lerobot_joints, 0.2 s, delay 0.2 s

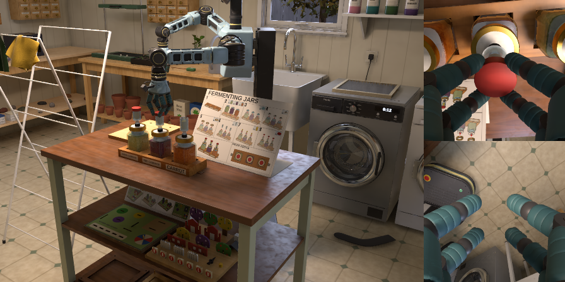R joints -49 133 44 103 -66 72 -72, 473 -254 230, 0 0 -100, 39 -92 0, 22, tips 19 -19 131, 19 19 131, -19 19 131, -19 -19 131. L joints 72 101 -73 86 -87 89 -49, 339 609 215, 1 0 -100, 82 -58 0, 16, tips 20 16 129, 19 -16 130, -19 -12 129, -19 13 129. Torso joints 752. Base. Camera 25 2218 678, 6 -94 -34, -100 -7 1
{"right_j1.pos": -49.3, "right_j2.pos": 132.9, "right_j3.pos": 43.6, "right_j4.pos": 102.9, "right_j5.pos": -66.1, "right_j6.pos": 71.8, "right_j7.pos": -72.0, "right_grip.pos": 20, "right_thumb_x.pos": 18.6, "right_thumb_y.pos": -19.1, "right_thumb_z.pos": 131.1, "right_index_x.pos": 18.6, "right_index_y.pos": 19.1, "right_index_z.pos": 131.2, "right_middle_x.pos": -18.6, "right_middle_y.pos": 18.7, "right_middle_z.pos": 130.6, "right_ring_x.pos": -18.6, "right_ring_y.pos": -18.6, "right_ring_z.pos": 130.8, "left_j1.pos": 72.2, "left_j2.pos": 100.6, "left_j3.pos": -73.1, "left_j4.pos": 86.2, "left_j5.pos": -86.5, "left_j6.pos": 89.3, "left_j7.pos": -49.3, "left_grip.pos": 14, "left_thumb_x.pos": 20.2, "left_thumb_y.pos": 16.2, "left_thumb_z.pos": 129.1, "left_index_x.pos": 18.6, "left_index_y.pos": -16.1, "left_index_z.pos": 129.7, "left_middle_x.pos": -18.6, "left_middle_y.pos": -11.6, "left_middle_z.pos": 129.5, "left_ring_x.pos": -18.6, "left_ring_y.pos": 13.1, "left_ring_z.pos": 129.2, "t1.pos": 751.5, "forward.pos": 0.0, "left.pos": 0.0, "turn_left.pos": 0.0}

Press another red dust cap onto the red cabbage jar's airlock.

{"right_j1.pos": -49.0, "right_j2.pos": 132.6, "right_j3.pos": 43.5, "right_j4.pos": 103.2, "right_j5.pos": -66.2, "right_j6.pos": 71.9, "right_j7.pos": -72.0, "right_grip.pos": 20, "right_thumb_x.pos": 18.6, "right_thumb_y.pos": -19.9, "right_thumb_z.pos": 130.9, "right_index_x.pos": 18.6, "right_index_y.pos": 19.4, "right_index_z.pos": 130.8, "right_middle_x.pos": -18.6, "right_middle_y.pos": 18.8, "right_middle_z.pos": 130.5, "right_ring_x.pos": -18.6, "right_ring_y.pos": -18.7, "right_ring_z.pos": 130.7, "left_j1.pos": 72.4, "left_j2.pos": 100.7, "left_j3.pos": -71.9, "left_j4.pos": 86.3, "left_j5.pos": -86.4, "left_j6.pos": 91.1, "left_j7.pos": -49.1, "left_grip.pos": 1, "left_thumb_x.pos": 18.1, "left_thumb_y.pos": -6.5, "left_thumb_z.pos": 118.1, "left_index_x.pos": 18.6, "left_index_y.pos": 19.6, "left_index_z.pos": 107.4, "left_middle_x.pos": -18.6, "left_middle_y.pos": 20.8, "left_middle_z.pos": 108.7, "left_ring_x.pos": -18.6, "left_ring_y.pos": -20.0, "left_ring_z.pos": 108.4, "t1.pos": 751.1, "forward.pos": 0.0, "left.pos": -0.1, "turn_left.pos": 0.0}
